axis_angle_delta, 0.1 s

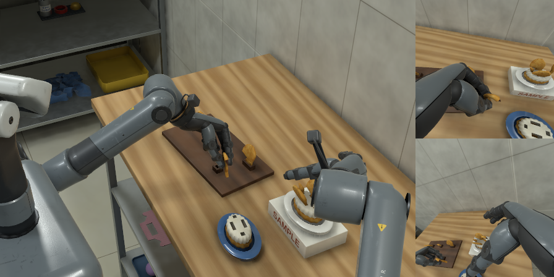R 571 -52 311, 1 81 -59, 99 -10 -11, 96, tips 17 -13 122, 29 106 124, 6 107 125, -18 107 121. L 566 254 110, 0 -65 -76, -93 -28 24, 0, tips 16 -36 124, 24 -54 125, 6 -52 124, -13 -41 60. Base. Camera -28 -659 1029, 41 67 -62, 86 -52 0

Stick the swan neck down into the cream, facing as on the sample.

right position: 0.0 0.0 0.0
left position: -1.6 -4.7 0.5; rotation: 0.04 0.49 -0.87 2.3; gripper: 0.0; thumb: 0.1 -0.5 -0.2; index: 0.0 0.6 -0.2; middle: 0.0 0.0 0.0; ring: 0.0 0.0 0.0
base: 0.0 0.0 0.0
